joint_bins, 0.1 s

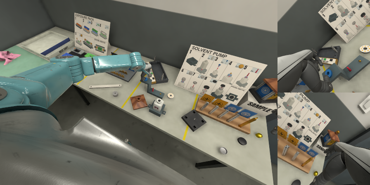R joints 87 61 -107 87 -125 42 -122, 553 -401 203, 0 0 -100, 98 -17 0, 96, tips 15 -12 123, 21 106 124, 4 106 125. L joints 57 40 -72 82 35 -53 52, 574 247 137, 0 0 -100, -100 -1 0, 22, tips 16 -21 106, 17 -72 107, 6 -43 74. Torso joints 432. Base. Camera 96 36 679, 51 28 -81, 49 -87 0

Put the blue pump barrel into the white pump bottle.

128 128 128 128 128 128 128 255 128 128 128 128 128 128 128 128 128 127 127 128 125 128 131 127 58 128 128 128 128 128 128 128 128 128 128 128 128 128
